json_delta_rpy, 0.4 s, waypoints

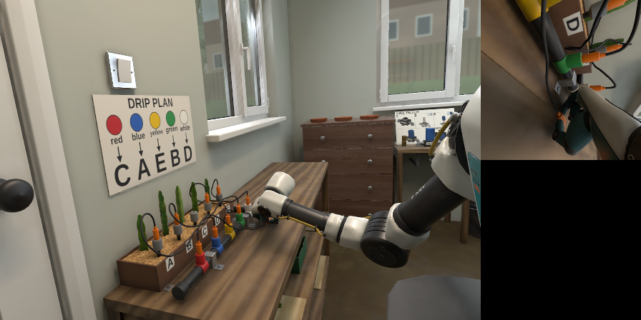R 581 -551 1, -8 -57 -82, 99 -13 0, 2, tips 18 34 106, 18 58 108, 6 44 67, -10 40 60, -21 40 54. Base. Camera 191 327 409, 48 -86 -18, -88 -47 -8

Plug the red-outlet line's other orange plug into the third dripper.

{"arm": {"position": {"x": 0.6, "y": 0.1, "z": 20.4}, "grip": 0.00, "thumb": {"thumb_x": 2.6, "thumb_y": 23.4, "thumb_z": -15.8}, "index": {"index_x": 5.1, "index_y": -22.3, "index_z": -15.7}, "middle": {"middle_x": 0.0, "middle_y": 0.0, "middle_z": -5.0}, "ring": {"ring_x": 0.0, "ring_y": 1.1, "ring_z": -2.6}, "little": {"little_x": -0.1, "little_y": 0.9, "little_z": -2.3}}, "base": {"forward": 0.0, "left": 0.1, "turn_left": 0.0}}
